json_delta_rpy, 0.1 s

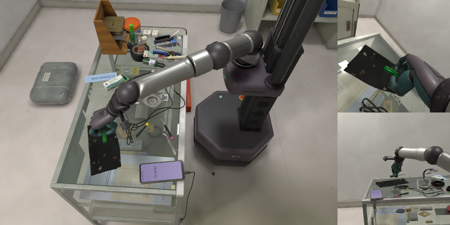R 664 490 798, 4 1 -100, 96 29 4, 5, tips 18 33 106, 18 60 107, 6 44 65, -10 43 57, -22 42 52. Camera 385 966 1631, 3 -58 -81, -100 -6 0

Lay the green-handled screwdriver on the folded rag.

{"arm": {"position": {"x": -2.4, "y": 3.9, "z": -0.6}, "grip": 0.02}}
